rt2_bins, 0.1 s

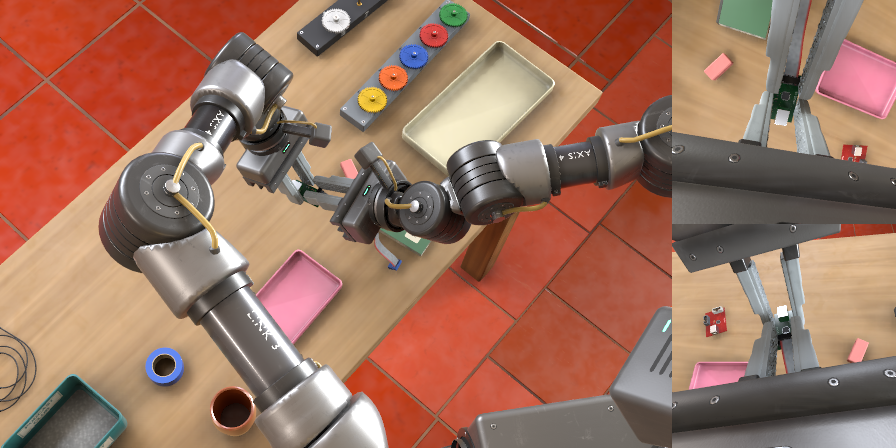R 540 263 126, 52 64 -56, 79 -61 4, 16. L 557 286 108, -21 -32 -92, -79 62 -4, 24. Camera -38 358 1314, 40 -9 -91, -15 -99 2

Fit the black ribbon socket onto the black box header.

0 128 128 128 127 126 126 185 128 128 128 128 128 128 255
